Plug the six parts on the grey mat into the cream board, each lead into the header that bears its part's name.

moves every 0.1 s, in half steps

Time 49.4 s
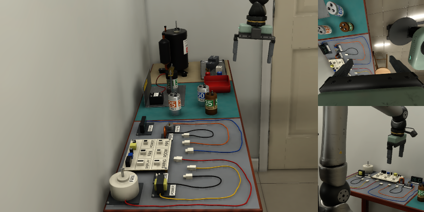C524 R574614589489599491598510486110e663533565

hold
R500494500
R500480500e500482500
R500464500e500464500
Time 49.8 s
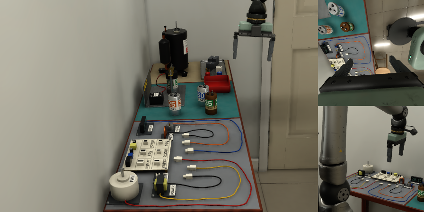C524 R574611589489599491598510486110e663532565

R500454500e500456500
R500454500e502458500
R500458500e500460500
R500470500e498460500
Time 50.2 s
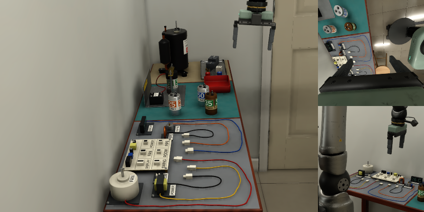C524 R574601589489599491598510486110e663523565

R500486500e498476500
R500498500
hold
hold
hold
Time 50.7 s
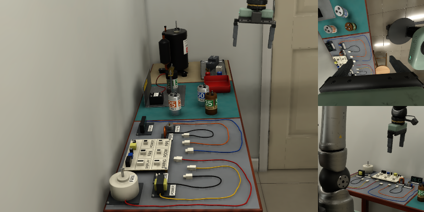C524 R574600589489599491598510486110e663520565

hold
R494502498500496500500
R480510495502490502500
R460522492506480506500
R441534485508468508500
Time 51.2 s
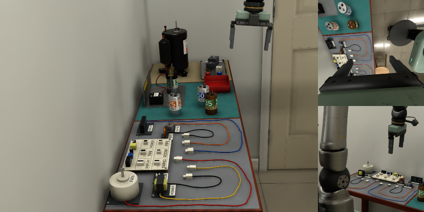C524 R569603588487599492599512494110e659520566

R425544475512456511500
R409556464513448513500e428510503
R402566452517442515500e416516492
R395574439521436517500e409522482
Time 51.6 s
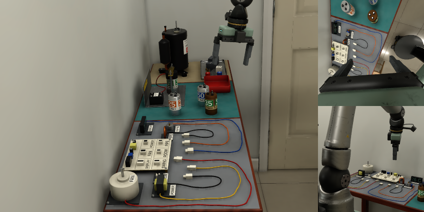C524 R550615580481598496592519533110e644522567

R397580429523432517500e407528472
R401582418525428517500e410534458
R408584408527428517500e416540446
R420580406529432517500e427542439
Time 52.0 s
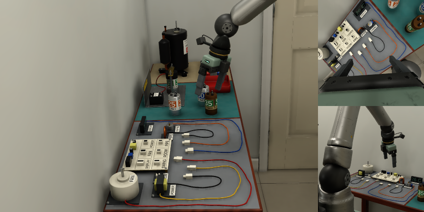C524 R531630565472596500565519574110e624530558

R434572409529436515500e441542437
R448562414525444515500e455538438
R461552426521452513500e466534444
R473538441516462511500e476526455
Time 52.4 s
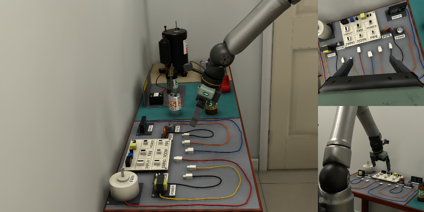C524 R517647544460591504520505598110e613539545

R484524461512476507500e485518471
R493512480506490504500e493510486
Re498504496
R500500500500500500500
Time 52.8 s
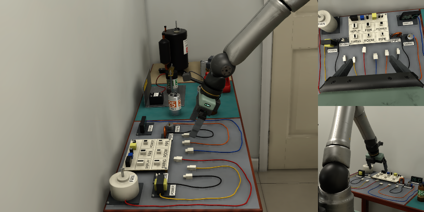C524 R514650539456590504509500600110e611541541

hold
hold
R501510478500500500489
R502518454500502504467
R501528432502506510500
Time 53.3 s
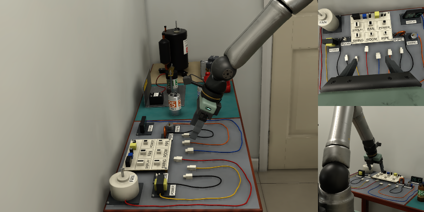C524 R515653534455589504509500600077e611542537

R503534424501508514475
R503538428503510518500
R502536444503512520480
R502530462501510516500
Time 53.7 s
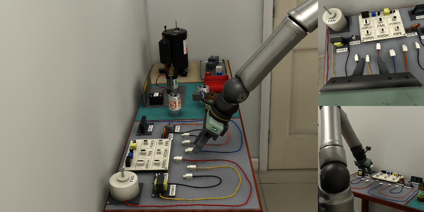C524 R515660519445583510516500599032e614551517

R501524480502506510500
R500514494502502506500
hold
hold
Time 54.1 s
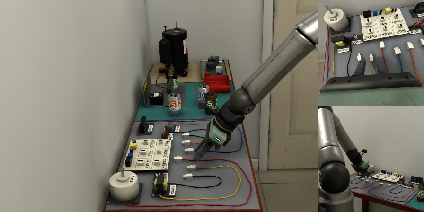C524 R515664517441580512519500598032e616555509

R500500500
hold
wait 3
R494512502500500502497
R490524502500500504494
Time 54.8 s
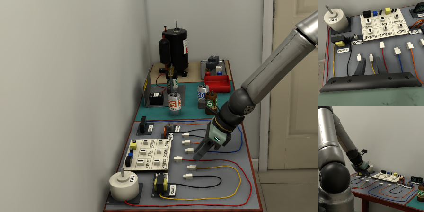C524 R515665517441580512519500598029e615556509

R486532501502500508500
R486532501503500512500
R488530501503500512500
R492524502502500508500
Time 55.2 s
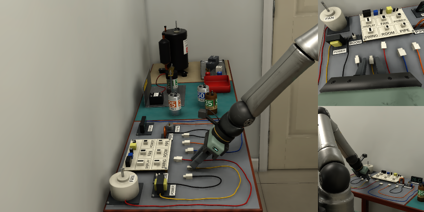C524 R512672517435575513519500598026e614564503

R494518502
R496514500500500502500
R498508500
hold
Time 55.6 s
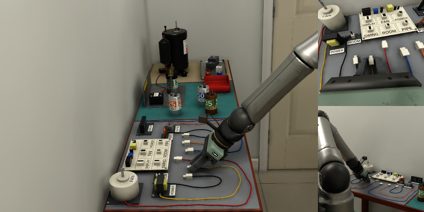C524 R511675517434574513519500598026e613567501

hold
R500500500500500500474
hold
hold
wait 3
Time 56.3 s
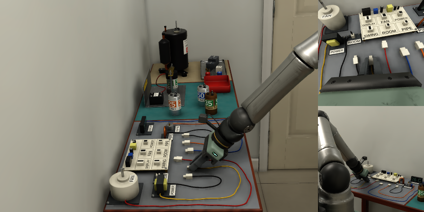C524 R511675517433574513519500598013e613567501

hold
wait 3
R496472508498500498500
R487446515494504496500
R475438531475518485500
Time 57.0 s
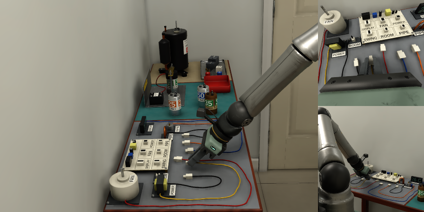C524 R510669519435575513520501598013e613562506

R464444538455530474500
R458450548445538468500e437452661
R458462546441540465500e440482648
R456474546439540465500e440508632
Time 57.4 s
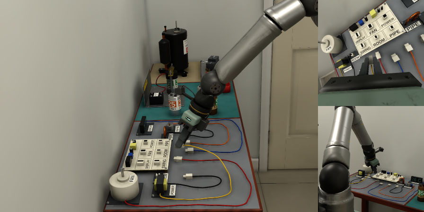C524 R502659528454589497549528583013e600552536

R452478552437540465500e441528618
R452486552437540465500
R452492554437540465500
R452500554437540465500
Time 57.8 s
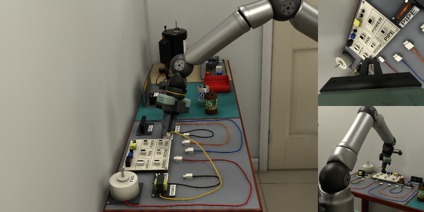C524 R491655539473590466579541546013e588561559

R452504554439540465500
R452512554441540465500
R452516552443538468500
R454526548455530476500
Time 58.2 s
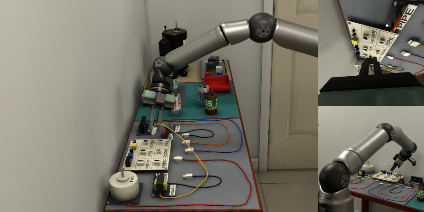C524 R481657551480574436596529504013e577584577

R460534540471520485500
R473536525486510491500
R483532511496504498500
R492522506
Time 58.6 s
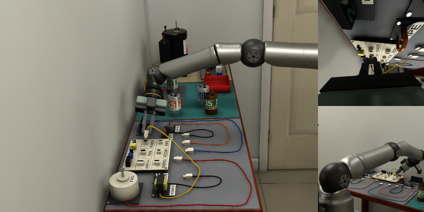C524 R474663557479567428597521491013e574605583

R496514502
R498508500
hold
hold
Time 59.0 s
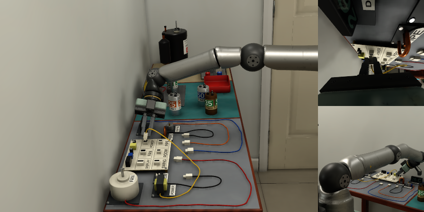C524 R474665558479567429597521491013e573608583

hold
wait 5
R502500502
R504500502
R504502502
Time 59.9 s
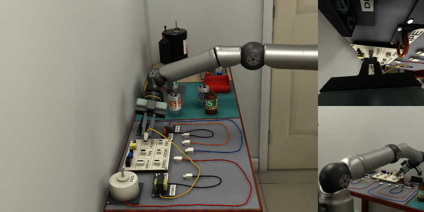C524 R474666558479567429597521491013e573607583

R502504500
R500508500
R498512500
R498516498
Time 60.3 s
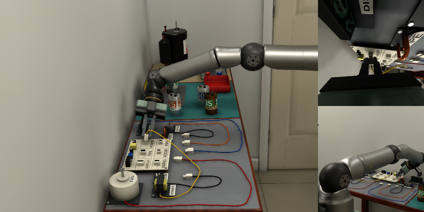C524 R474667558478566428597522491013e573608583

R500520496
R500526494
R500532492
R500532492502500498500
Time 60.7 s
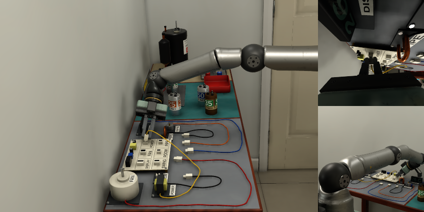C524 R474667558478565428597523491013e573609583

R500530492
R500524494
R500516496
R502514496
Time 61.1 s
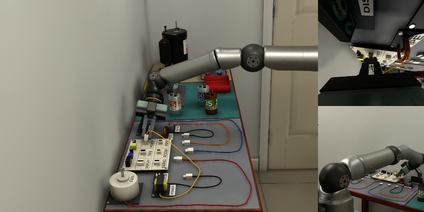C524 R474667558478565428597522491013e573609584

hold
hold
R502508498
R502502500502498498517
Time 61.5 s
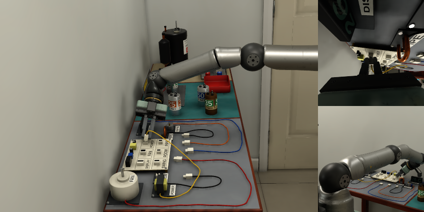C524 R474667558478566428597522491013e573608583

hold
hold
R500498500500500500500
hold
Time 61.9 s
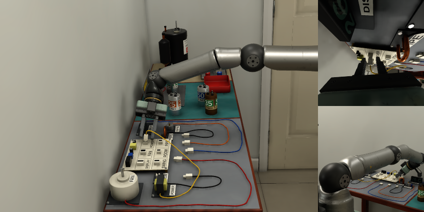C524 R474667558479566428597522491030e573609583

hold
hold
R500500500514490509500
R498500500529476517500
R498496500541466526500
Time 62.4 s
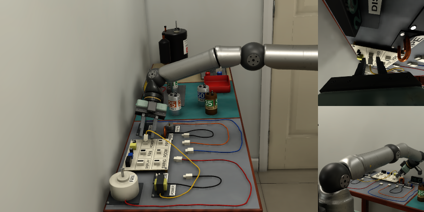C524 R474667558480572434596528502030e573607581

R498498502547460530500
R498494502551458532500
R496498500553458534500
R498498500553458534500
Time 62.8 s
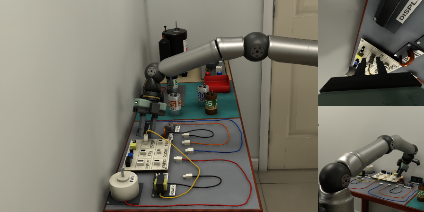C524 R473667558477588457580542544030e574594572

R498498502553458532500
R496498500553458532500
R498498498553458532500
R498500498553458532500
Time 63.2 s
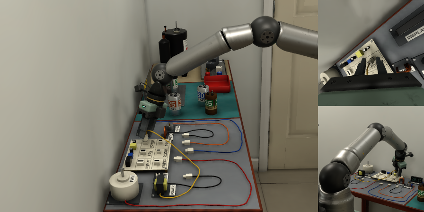C524 R473667558464592484549533581030e578579561

R498502498551458532500
R498502498547462530500
R498500498541468526495
R500502498531476519500
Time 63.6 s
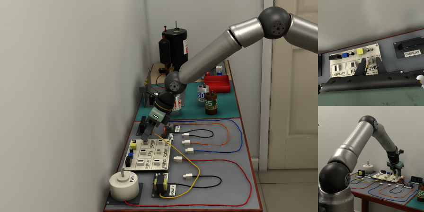C524 R473667558446584502517508598030e582572552

R500500500519484515500
R500500500510492506500
hold
R500502498500500500500
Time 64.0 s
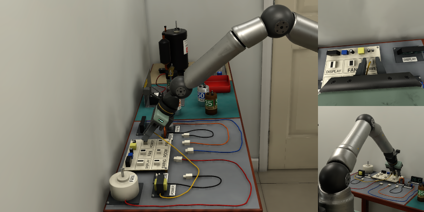C524 R473667558440580506509500600025e583570550

hold
hold
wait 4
R500500500500500500475
hold
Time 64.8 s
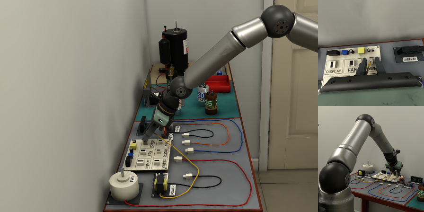C524 R473667558440580506509500600025e583570550

hold
hold
R498502500500500496500
R498504500499500486500
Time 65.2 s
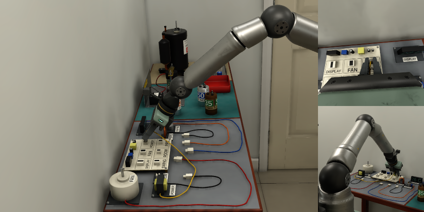C524 R473667558441580506509500600011e583571550

R496508502499500480500
R496512502499500480500
R494518502499500484500
R494524502
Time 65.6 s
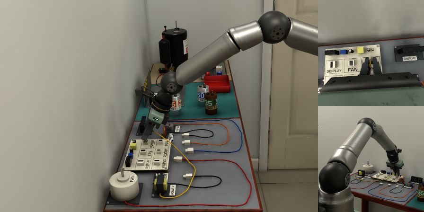C524 R472667558453588505509500600011e581576551

R494528502
R494532502
R492532502
hold
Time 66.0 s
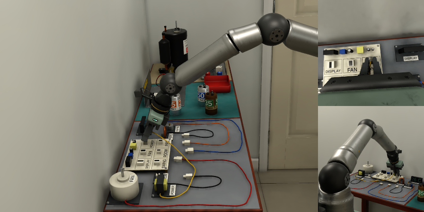C524 R472669558453588505509500600011e580577551

hold
R492528502
R492532502500500498500
R492538502
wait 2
R494526502
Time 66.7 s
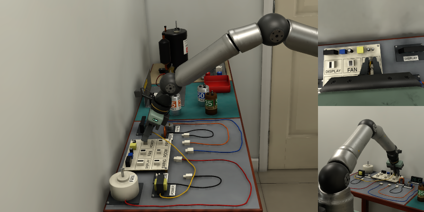C524 R472669558453588505509500600011e580577551

R496516502
R498506500
R500500500500500500500
R500498500
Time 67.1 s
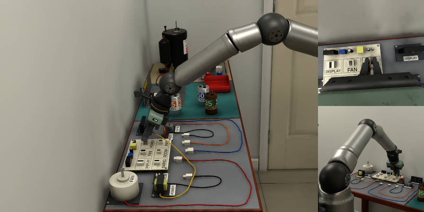C524 R472669558454588505509500600011e580576551

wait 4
R500496500
hold
hold
R500496500500500500514
R500498500
hold
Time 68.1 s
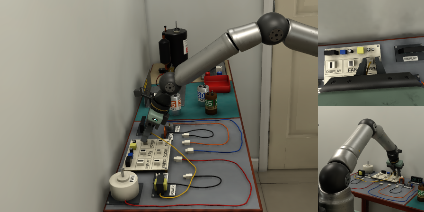C524 R472668558453588505509500600025e580576551

hold
hold
hold
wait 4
R500502500
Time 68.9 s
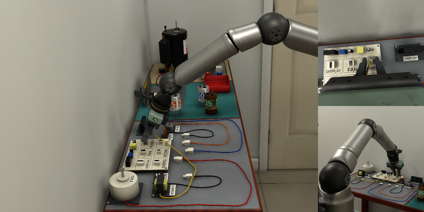C524 R472668558454588505509500600025e580576551

hold
R500502500
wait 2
R510476496
R524450489
